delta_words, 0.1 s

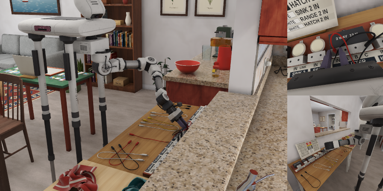R 254 782 1632, 63 70 -32, -46 0 -89, 24. Base. Camera 1564, 0 33 94, 100 1 0

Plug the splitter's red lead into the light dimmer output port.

R left 12 up 19 away 4 tipaway 1 tipleft 1 B500500500
